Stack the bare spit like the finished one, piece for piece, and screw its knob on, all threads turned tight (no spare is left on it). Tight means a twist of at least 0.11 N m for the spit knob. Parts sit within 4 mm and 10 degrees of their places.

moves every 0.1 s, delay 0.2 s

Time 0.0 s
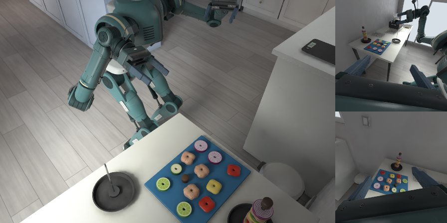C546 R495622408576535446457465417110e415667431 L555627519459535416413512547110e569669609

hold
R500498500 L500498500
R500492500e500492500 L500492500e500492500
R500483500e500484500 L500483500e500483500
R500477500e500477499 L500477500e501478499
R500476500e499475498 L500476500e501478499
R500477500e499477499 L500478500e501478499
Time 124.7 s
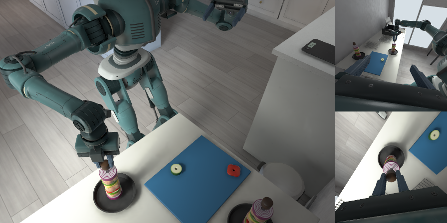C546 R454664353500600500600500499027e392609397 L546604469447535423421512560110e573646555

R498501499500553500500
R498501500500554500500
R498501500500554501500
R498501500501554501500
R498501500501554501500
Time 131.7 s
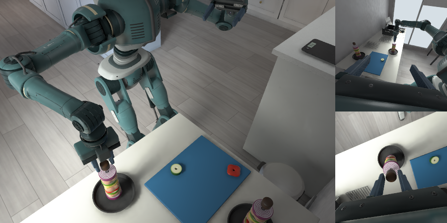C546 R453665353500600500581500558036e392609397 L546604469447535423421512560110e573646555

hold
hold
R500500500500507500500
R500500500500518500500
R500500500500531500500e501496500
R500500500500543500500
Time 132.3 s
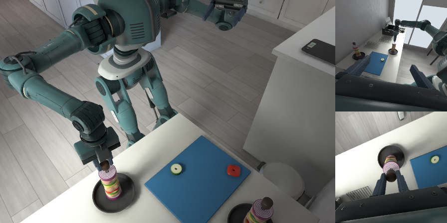C546 R453665353500600500586500552027e392609397 L546604469447535423421512560110e573646555

R500500500500550500500
R500500500500552500500
R500500500500553500500
R500500500500552500500
R500500500500552501500
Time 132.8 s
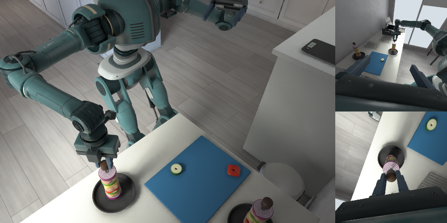C546 R453665353500600500598500479027e392609397 L546604469447535423421512560110e573646555

R500500500501552501500e500497501
R500500500500552500500
R499500500500552500500
R499500500501552500500
R499500500500552501500
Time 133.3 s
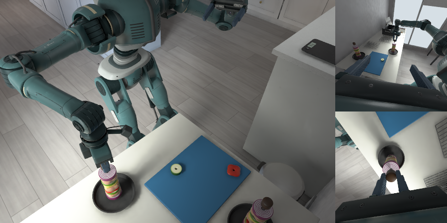C546 R453665353500600500537500407027e392608397 L546604469447535423421512560110e573646555

R500500500500552501500e501498500
R500500501500553500500
R499500501500553500500
R499500501501552500500
R500500501501552501500
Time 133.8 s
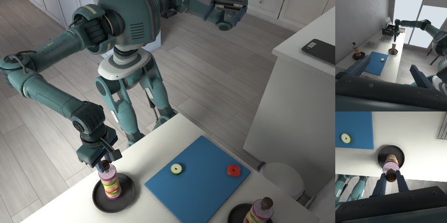C546 R453665353500600500442500418027e392608397 L546604469447535423421512560110e573646555

R500500501500552501500e501497500
R500500501500553500500
R500500501500552500500
R500500501501551501500
R500500501501552500500
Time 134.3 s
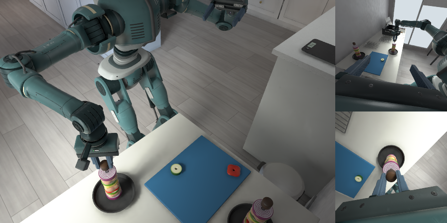C546 R453665353500600500401500513027e392608397 L546604469447535423421512560110e573646555

R500500501500552500500e501496500
R500500501500552501500
R500500501500552501500
R500500501501552500500
R500500501501546500500
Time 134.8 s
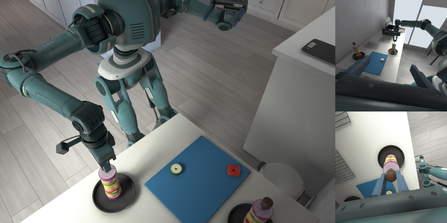C546 R453665353500600500447500585027e392607397 L546604469447535423421512560110e573646555

R500500500500535500500
R500500500500521500500
R500500500501509500500
hold
R500500500500500500500
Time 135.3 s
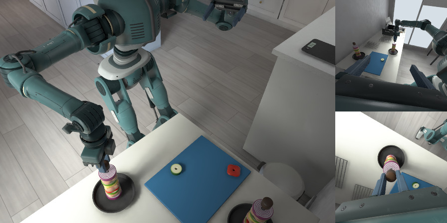C546 R453665353500600500516500599027e392608397 L546604469447535423421512560110e573646555

hold
R500500500500500500510
R500500500500500500509
hold
hold
hold
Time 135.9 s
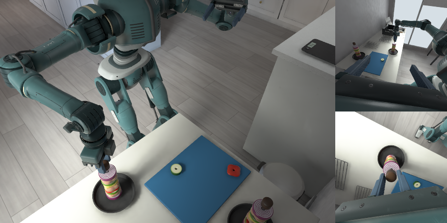C546 R453665353500600500518500598036e392608397 L546604469447535423421512560110e573646555

R500500500500493500500
R500500500500482500500
R500500500500469500500
R500500500500457500500
R500500500500450500500
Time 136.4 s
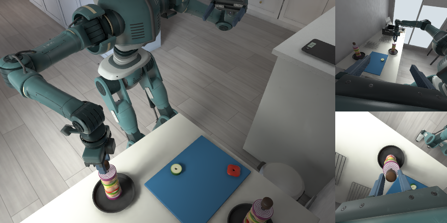C546 R453665353500600500500500600036e392608397 L546604469447535423421512560110e573646555

R500500500500448500500e501497500
R500500500500448500500
R501500500500447499500
R500501500500447500500
R500500500500448500500
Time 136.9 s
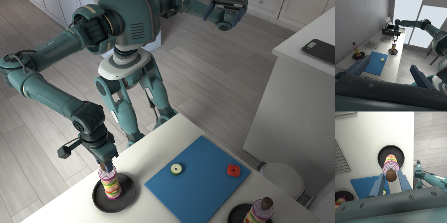C546 R453665353500600500419500558036e393608397 L546604469447535423421512560110e573646555

R500500500500448500500
R500500500500448499500
R500500500500448499500e501496500
R500500500500447500500
R500499500500448500500
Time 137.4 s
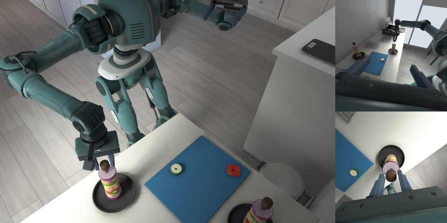C546 R453665353500600500410500455036e392608397 L546604469447535423421512560110e573646555

R499500500500448500500
R500500500500447500500
R500500500500447500500
R500500500500447499500
R500500500500447499500
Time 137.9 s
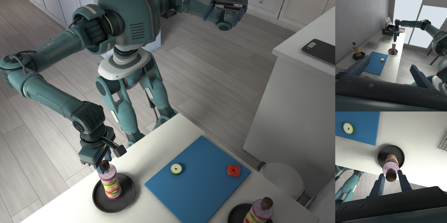C546 R453665353500600500478500402036e392608397 L546604469447535423421512560110e573646555

R500500500500448500500
R500500500500448500500e501497500
R500500500500448500500
R500500500500448500500
R500501500500448500500
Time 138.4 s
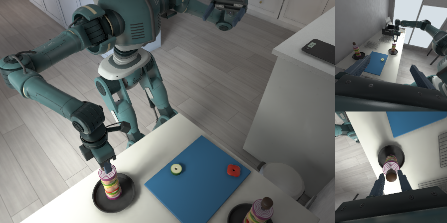C546 R453665353500600500569500428036e392609397 L546604469447535423421512560110e573646555

R500500500500448500500
R500499500500448500500
R500500500500447500500e501497500
R500500500500454500500
R500500500500466500500
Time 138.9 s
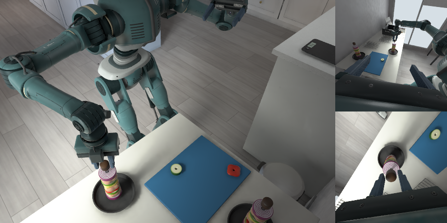C546 R453665353500600500596500528036e392609397 L546604469447535423421512560110e573646555

R500501500501479500500
R500500500500491500500
R500500500500498500500
R500500500500500500464
R500500500
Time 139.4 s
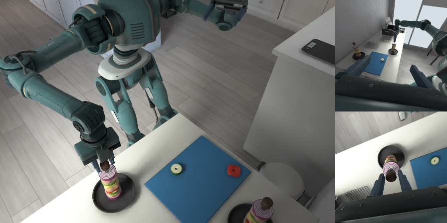C546 R453665353500600500581500559036e393608397 L546604469447535423421512560110e573646555

hold
hold
hold
R500500500500508500500
R500500500500519500500
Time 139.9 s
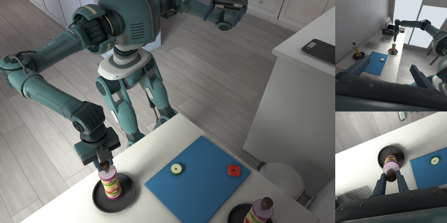C546 R453665353500600500581500559027e393608397 L546604469447535423421512560110e573646555

R500500500500532500500
R500500500500544500500
R500500500500552500500
R500500500500554500500
R500500500500554501500e500496501
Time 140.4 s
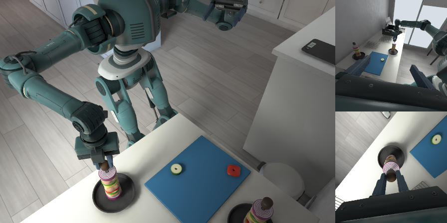C546 R453665353500600500600500508027e392609397 L546604469447535423421512560110e573646555

R500500500500554501500
R500500500500554500500
R500500500500555500500
R500500500500555501500
R500500500500554501500
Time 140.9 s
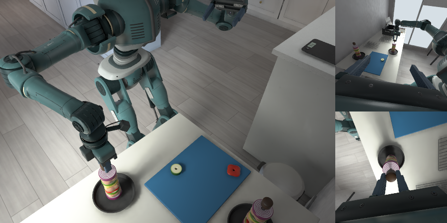C546 R453665353500600500550500414027e392608397 L546604469447535423421512560110e573646555

R500500500500554500500
R500500500500554500500e501496500
R500500500500554500500
R500500500500555500500
R500500500500554500500
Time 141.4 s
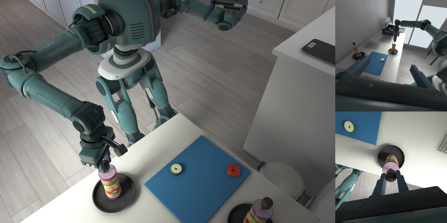C546 R453665353500600500462500407027e392608397 L546604469447535423421512560110e573646555

R500500501500554500500
R500500501500554500500
R500500500501554500500
R500500500501554500500
R500500500500554501500e501497500
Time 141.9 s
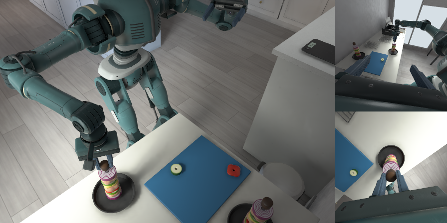C546 R453665353500600500401500484027e392609397 L546604469447535423421512560110e573646555

R500500501500555501500
R500500501500554500500
R500500501500547500500
R500500500501536500500
R500500500501522500500
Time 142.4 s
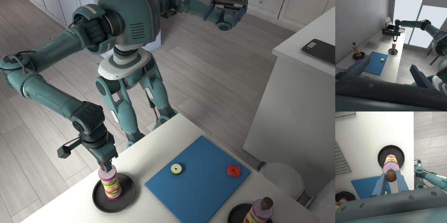C546 R453665353500600499433501574027e392608397 L546604469447535423421512560110e573646555

hold
hold
R500500500500501500500
R500500500500505500500
R500501500500509501500
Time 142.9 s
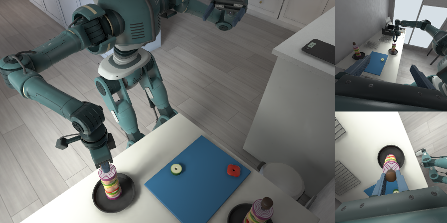C546 R453665353500600500456500590027e392609397 L546604469447535423421512560110e573646555

R500501500500514501500
R500501500500518500500
R500501500500520500500e501497500
R500501500500521500500
R500501500501521500500
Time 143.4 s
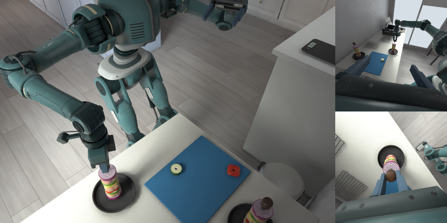C546 R453665353500600500479500598027e392609397 L546604469447535423421512560110e573646555

R500501500501520500500
R500501500500516500500
R500501500500511500500
R500501500500506500500
hold
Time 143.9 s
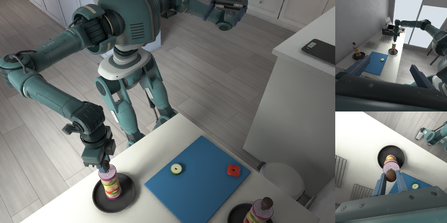C546 R453665353500600500514500599027e392608397 L546604469447535423421512560110e573646555

hold
R500501500500500500510
R500501500500500500509
hold
R500500500500499500500
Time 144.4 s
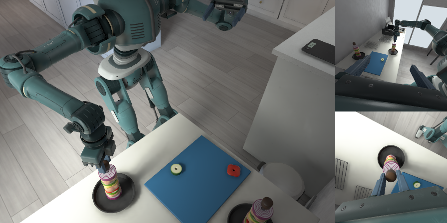C546 R453666353500600500518500598036e392608397 L546604469447535423421512560110e573646555

R500500500500498500500
R500500500500491500500
R500500500500483500500
R500500500500473500500
R500500500500464500500
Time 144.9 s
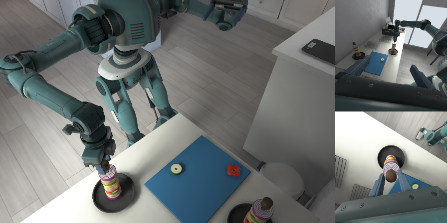C546 R453666353500600500508500600036e392608397 L546604469447535423421512560110e573646555

R500500500500460500500
R500500500500462500500e501497500
R500500500500469500500
R501499500500477499500
R500500500500488500500
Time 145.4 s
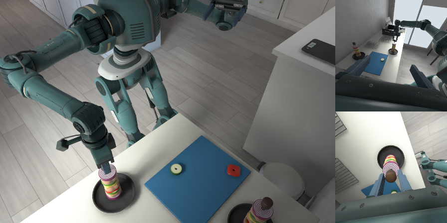C546 R453666353500600500446500584036e392608397 L546604469447535423421512560110e573646555

hold
hold
R500500500500500500464
hold
hold
hold
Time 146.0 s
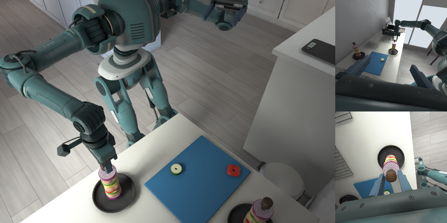C546 R453666353500600500433500574031e393608397 L546604469447535423421512560110e573646555

R500500500500501500500
R500500500500505500500
R500500500500509500500
R500500500500514500500
R500500500500518500500
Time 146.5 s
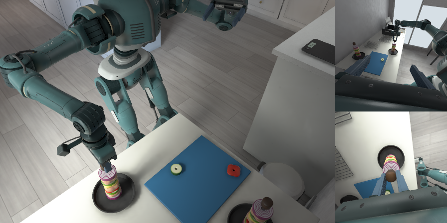C546 R453666353500600500435500576026e393608397 L546604469447535423421512560110e573646555

R500500500500519500500
R500500500500519500500
R500500500500516500500
R500500500500512500500
hold
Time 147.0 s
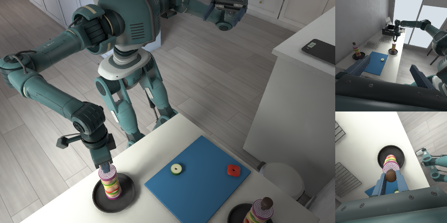C546 R453666353500600500462500593026e392608397 L546604469447535423421512560110e573646555

hold
hold
R500500500500501500520
hold
hold
